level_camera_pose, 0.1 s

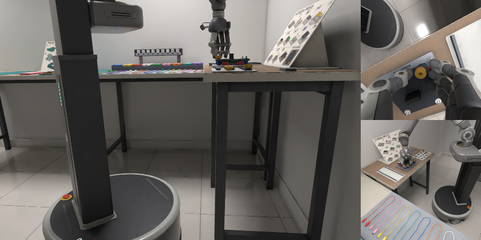R 196 -7 1301, 0 100 0, 59 0 81, 38, tips 0 -32 176, 30 29 178, 0 29 178, -30 29 178. Base. Camera 909, -1 26 97, 100 2 0
R549498575500600500559500581038t500500500i500500500m500500500r500500500 B500500500

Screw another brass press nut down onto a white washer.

R549498575500600500515500599038r500499500
